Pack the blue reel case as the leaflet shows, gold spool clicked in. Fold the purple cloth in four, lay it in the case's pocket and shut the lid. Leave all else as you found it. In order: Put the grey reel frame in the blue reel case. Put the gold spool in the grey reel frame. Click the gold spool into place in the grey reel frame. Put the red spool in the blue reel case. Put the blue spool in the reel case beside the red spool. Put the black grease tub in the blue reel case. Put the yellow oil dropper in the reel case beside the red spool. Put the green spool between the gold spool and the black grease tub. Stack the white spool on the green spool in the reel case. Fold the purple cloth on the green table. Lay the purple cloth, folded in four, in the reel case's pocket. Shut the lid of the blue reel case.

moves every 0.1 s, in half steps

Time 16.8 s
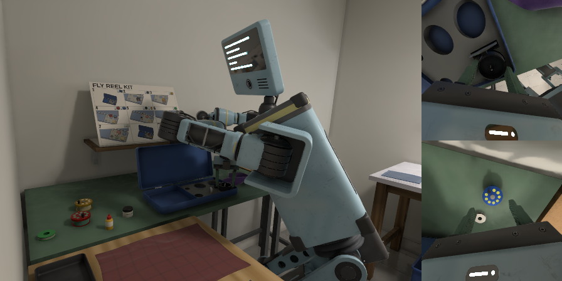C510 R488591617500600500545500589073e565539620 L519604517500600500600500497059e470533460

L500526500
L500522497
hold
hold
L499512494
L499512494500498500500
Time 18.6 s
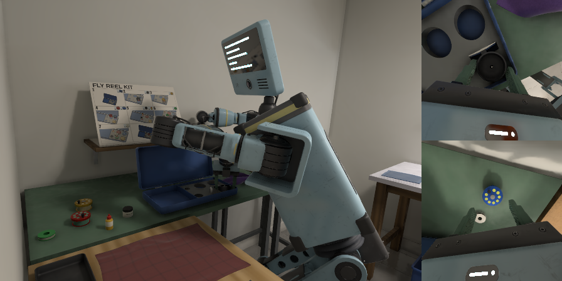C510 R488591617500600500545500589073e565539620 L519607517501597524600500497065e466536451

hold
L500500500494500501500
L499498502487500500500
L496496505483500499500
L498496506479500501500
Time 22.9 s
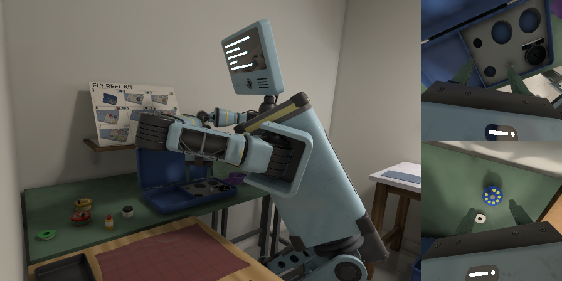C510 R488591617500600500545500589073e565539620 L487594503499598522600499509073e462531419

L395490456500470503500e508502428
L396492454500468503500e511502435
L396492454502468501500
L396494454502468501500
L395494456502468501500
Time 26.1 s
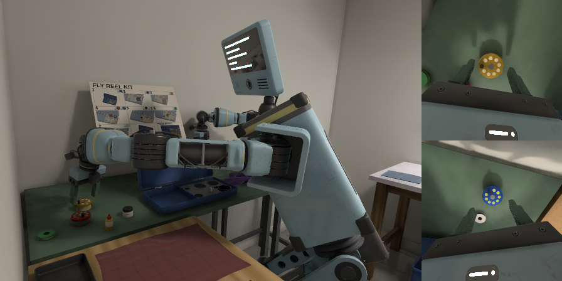C510 R488591617500600500545500589073e565539620 L387604466477597512545500589073e461544414

L496516502
hold
hold
L500500500500500500494
hold
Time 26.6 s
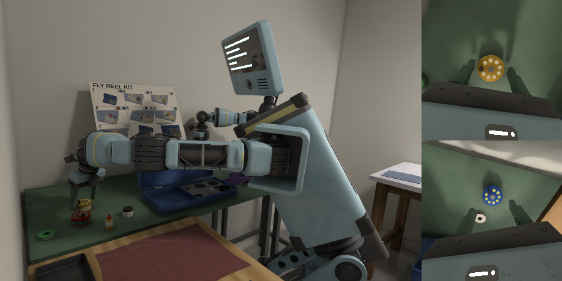C510 R488591617500600500545500589073e565539620 L387606466477597512545500589067e461545415

L500500500501500498494
hold
L500500500500500500494
hold
L500500500500500500494
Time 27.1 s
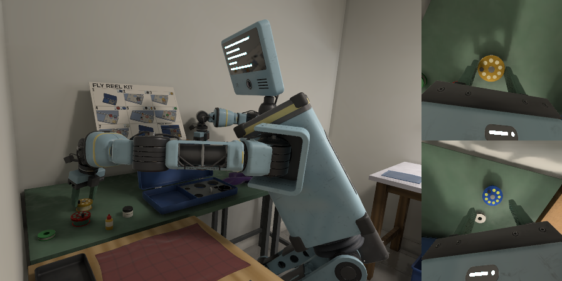C510 R488591617500600500545500589073e565539620 L387606466477597512545500589058e461545415

hold
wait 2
L509482502500500500490
L523466506e502474481
L551464512e508468461
L579474516500498500500e510468452
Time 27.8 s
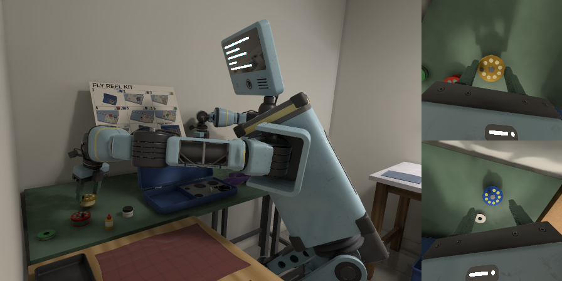C510 R488591617500600500545500589073e565539620 L392601468477597512545500589057e462541410

Re497500500 L596480520
L601480523501496498500e512476456
L604486523500494497500
L602478529
L603484527501496498500
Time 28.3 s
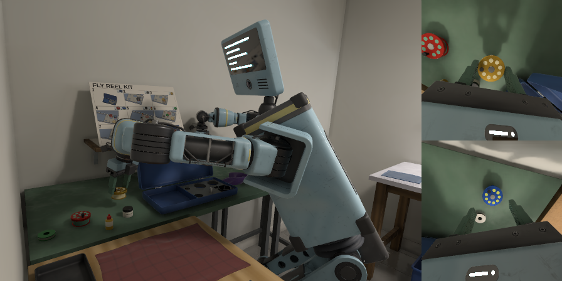C510 R488591617500600500545500589073e565539620 L419596474476597511542500591057e465535400

L603482527501494498500e505482494
L600482528500494500500e503476502
L601484531498494499500e499480514
L601484533500494497500e497478523
L600484535501494498500
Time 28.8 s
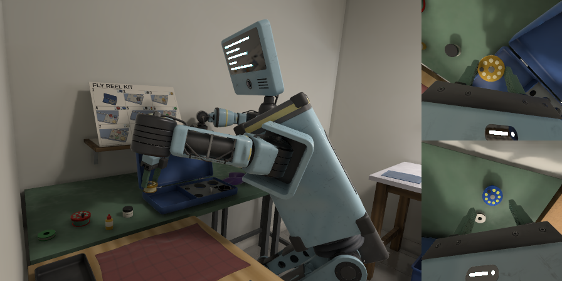C510 R488591617500600500545500589073e565539620 L446592482476597509536500593057e466530401

L598484536
R500500500 L600486538501496498500
L599488542500494497500
L597490545498494499500e496470576
L593492550500494500500
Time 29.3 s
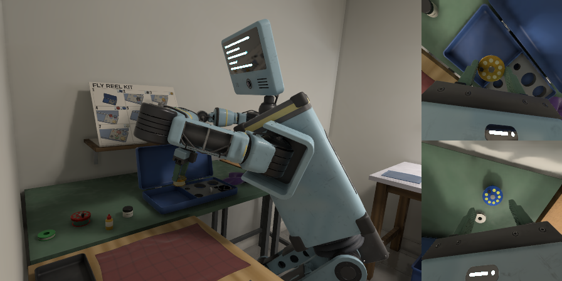C510 R488591617500600500545500589073e565539620 L473588493476597508532500595057e464524416

L592494552500494500500
L591500553501496498500
L591506553501498498500
L592510552e522488601
L593510550
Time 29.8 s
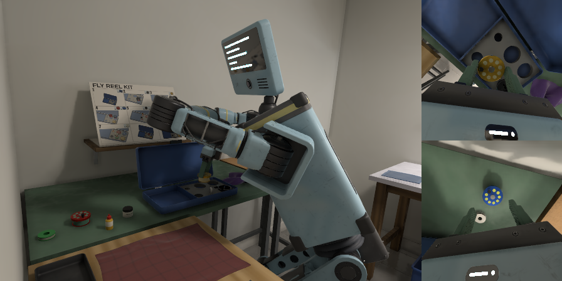C510 R488591617500600500545500589073e565539620 L497589508475597507529500596057e467520443

L591510543
L584512538
L566510529
L548506520
L525502510
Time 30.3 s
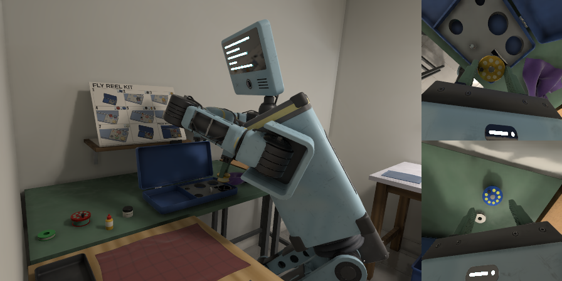C510 R488591617500600500545500589073e565539620 L517591517475597507529500596057e475520463

hold
hold
hold
hold
L500518500
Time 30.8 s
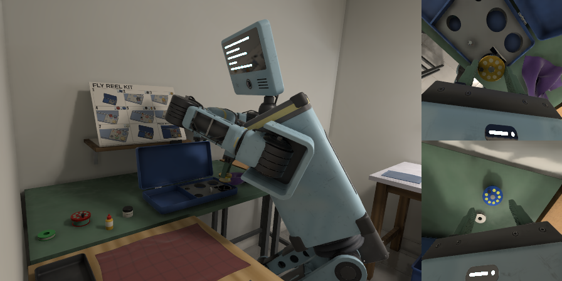C510 R488591617500600500545500589073e565539620 L518591517475597508529500596057e475520464

L500532500
L501534498
L500528500e501506506
L500526500e502506507
L500524500
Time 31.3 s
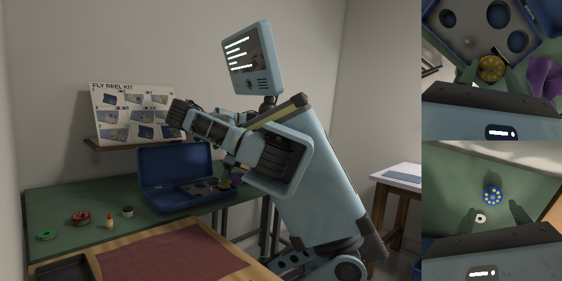C510 R488591617500600500545500589073e565539620 L518599517475597508529500596057e475524466

L503526500
L500526500
L500516500
hold
hold
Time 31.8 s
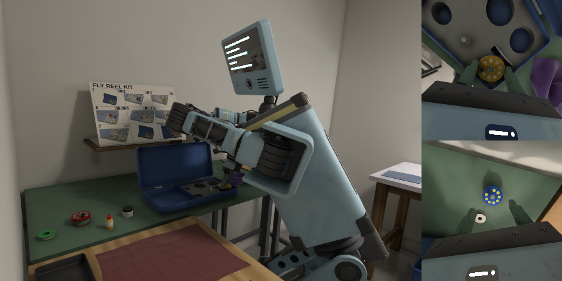C510 R488591617500600500545500589073e565539620 L518604517475597507529500596057e475526467

L500504500500500500510
L500504500500500500507
L500498500
L500484500
L497472500
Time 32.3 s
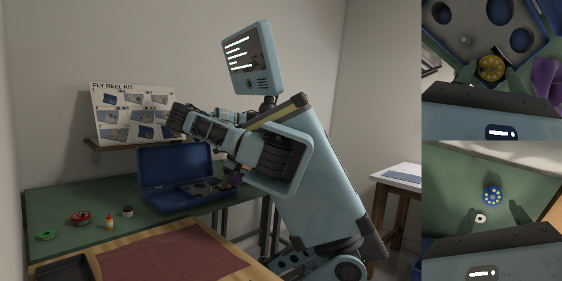C510 R488591617500600500545500589073e565539620 L518603517475597507529500596064e475526467

L497468500
L499470502
L499482502
hold
hold
L500500500500500500460
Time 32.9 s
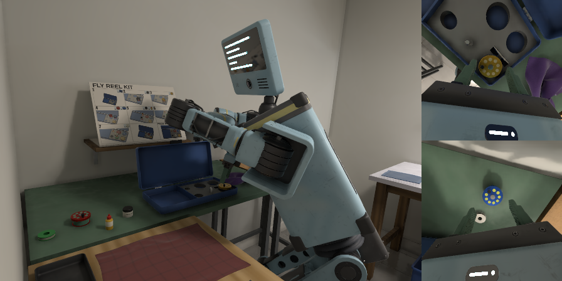C510 R488591617500600500545500589073e565539620 L518597517475597507529500596064e475523466

L500500500500500500460
L500500500500500500460
L500500500500500500460
L500500500500500500472
hold
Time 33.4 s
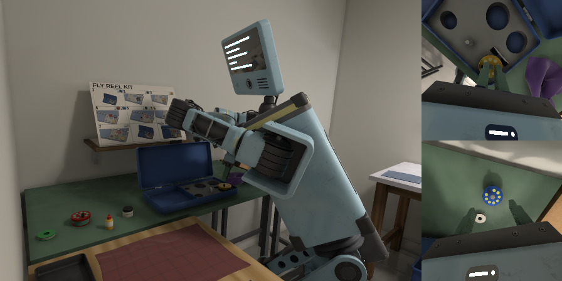C510 R488591617500600500545500589073e565539620 L518597518475597507529500596005e475523466

hold
hold
L500502500
L500516500
L500530500
L500532500
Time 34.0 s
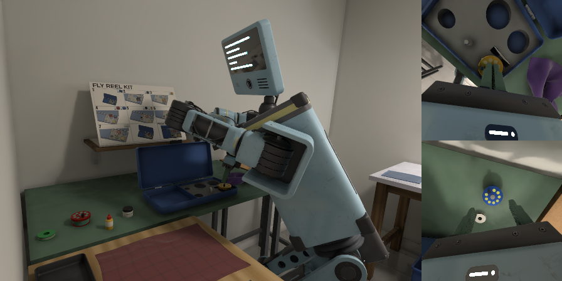C510 R488591617500600500545500589073e565539620 L518600517475597507529500596003e475525466

L500528500
L501530498
L501538498e499514507
L501538498
hold
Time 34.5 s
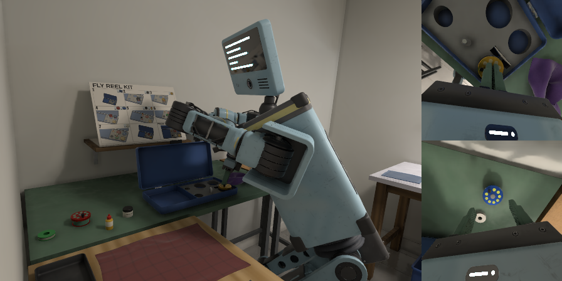C510 R488591616500600500545500589073e565539620 L518602518474596508529499596003e475525467

hold
L501516498
L495492496
L473472486498500496500
L447456474500500497540
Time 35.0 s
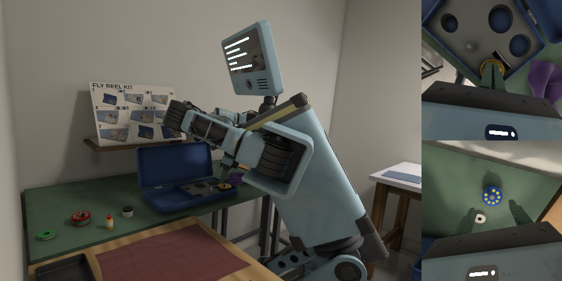C510 R488591617500600500545500589073e565539620 L514598516476597507529500596003e474524464

L424462458499500494540
L409476451499500494540
L403484449497500495540e468498391
L404488448497500495538e477502393
L405488446498498496500e483508392
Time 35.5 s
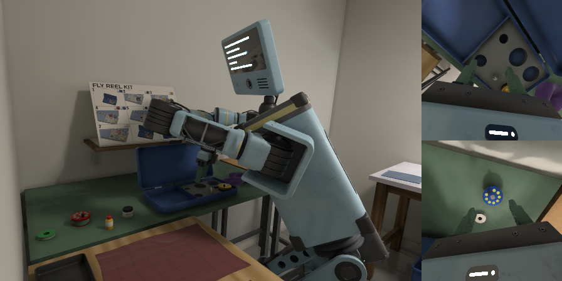C510 R488591617500600500545500589073e565539620 L490593502481598506529500596070e465523435

L406492444498498496500e491510399
L404492445498500496500e498508405
L404492445497500495500
L405494443497500495500
L406496442498500496500
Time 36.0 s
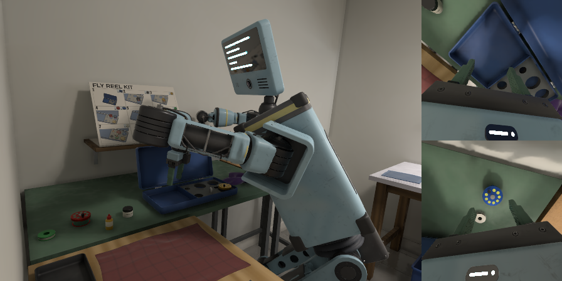C510 R488591617500600500545500589073e565539620 L464590486486599504529500596072e464527410

L407498440498500496500
L407498440498500496500
L407500440498500496500e512510456
L408500438497500495500e511506463
L410500437497500495500e508508473
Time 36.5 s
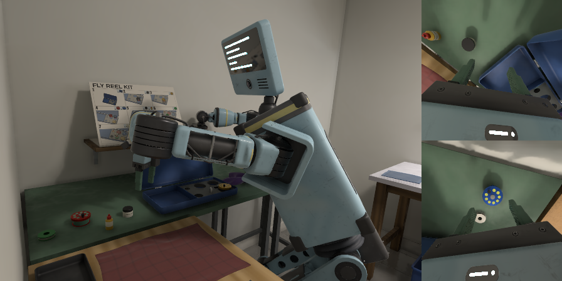C510 R488591617500600500545500589073e565539620 L439590470492600503529500596072e467531396

L411504435498500496500e506510479
L411506435498500496500
L409504434498500496500
L411504435497500495500
L410504437
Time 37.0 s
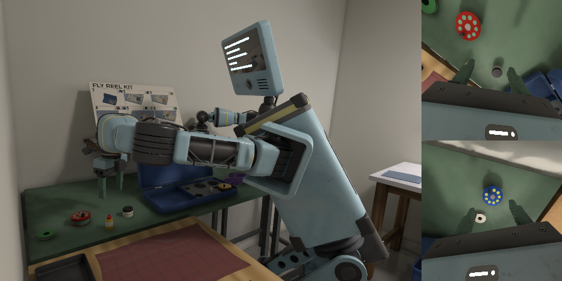C510 R488591617500600500545500589073e565539620 L415591452497600501529499596072e468534393

L410500443497500498500
L415496449497500498500e484502540
L433494463497500498500e487496543
L453496476497500498500
L474500487498500499500
